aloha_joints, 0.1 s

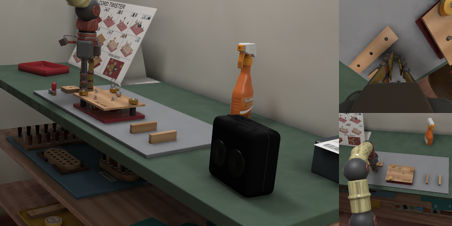R joints -26 20 29 81 0 50 55, 585 271 32, -1 -1 -100, -48 -88 1, 14. Torso joints 294. Base. Camera 68 -1362 435, 44 86 -26, 89 -44 7
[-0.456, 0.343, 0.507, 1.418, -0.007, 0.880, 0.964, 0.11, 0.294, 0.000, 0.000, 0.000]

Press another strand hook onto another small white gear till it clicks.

[-0.455, 0.342, 0.508, 1.420, -0.006, 0.879, 0.963, 0.00, 0.294, 0.000, 0.000, 0.000]
